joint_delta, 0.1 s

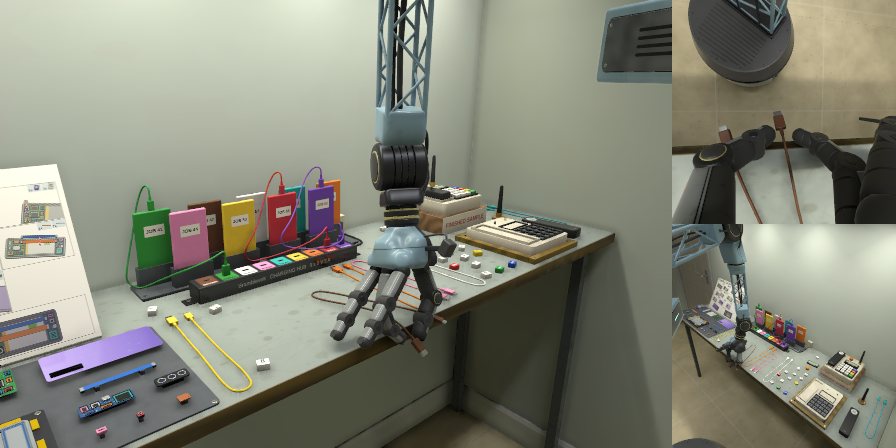R joints -52 70 -3 109 47 22 -118, 326 400 821, -31 -4 -95, -52 84 14, 22, tips 0 -24 175, 30 122 159, 0 21 175, -30 126 155. Torso joints 769. Base. Camera -398 589 1231, 95 -9 -29, -9 -100 0

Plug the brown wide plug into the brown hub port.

R500500500500500500499492t500505502i500503497m500497501r500500500 B500500500
